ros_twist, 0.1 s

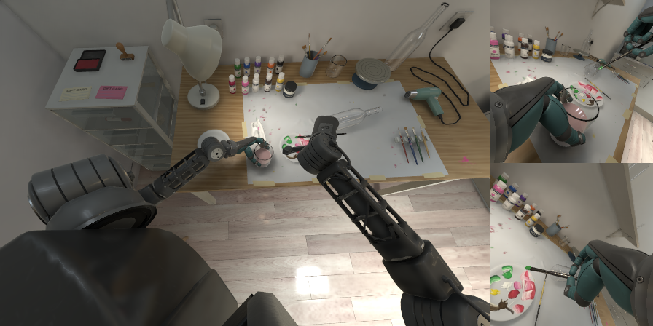R 591 94 202, 43 -10 -90, 79 51 32, 0, tips 18 35 106, 20 53 108, 6 44 68, -10 41 60. L 442 208 55, 31 -73 -62, -92 -39 0, 73, tips 16 -4 125, 20 -91 125, 4 -93 125, -13 -89 122. Base. Camera 197 42 699, 24 27 -93, 76 -65 0

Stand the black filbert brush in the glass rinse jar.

right_twist: {linear: {x: -0.090, y: 0.089, z: 0.024}, angular: {x: -0.42, y: -0.09, z: 0.53}}
right_gripper: {position: 0.000}
right_thumb: {thumb_x: 0.000, thumb_y: 0.000, thumb_z: 0.000}
right_index: {index_x: 0.000, index_y: 0.000, index_z: 0.000}
right_middle: {middle_x: 0.000, middle_y: 0.000, middle_z: 0.000}
right_ring: {ring_x: 0.000, ring_y: 0.000, ring_z: 0.000}
left_twist: {linear: {x: 0.000, y: 0.000, z: 0.000}, angular: {x: 0.00, y: 0.00, z: 0.00}}
left_gripper: {position: 0.059}
left_thumb: {thumb_x: 0.000, thumb_y: 0.000, thumb_z: 0.000}
left_index: {index_x: 0.000, index_y: 0.000, index_z: 0.000}
left_middle: {middle_x: 0.000, middle_y: 0.000, middle_z: 0.000}
left_ring: {ring_x: 0.000, ring_y: 0.000, ring_z: 0.000}
cmd_vel: {linear: {x: 0.000, y: 0.000}, angular: {z: 0.00}}
